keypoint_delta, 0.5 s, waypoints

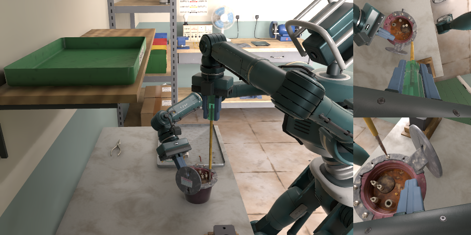R 25 603 920, 40 69 -60, -77 -10 -63, 0. L 101 370 883, 1 100 1, 88 -1 -48, 23. Base. Camera 703, 0 39 92, 100 1 0

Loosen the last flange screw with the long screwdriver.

R500505500499502502499502502 L500509501479500511519499488
